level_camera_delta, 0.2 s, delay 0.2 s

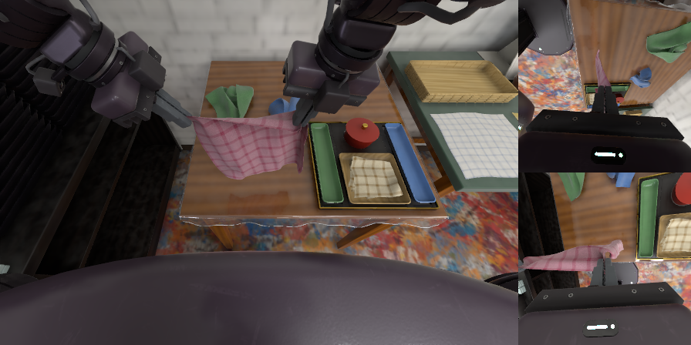R 73 263 261, -18 97 18, 98 18 1, 2. L -132 263 260, 43 89 16, -2 -16 99, 2. Base. Head 0 60. Camera 1249, 0 87 50, 100 0 0

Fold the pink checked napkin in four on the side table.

R502502499499499498501 L498502499500499501502 B500500500
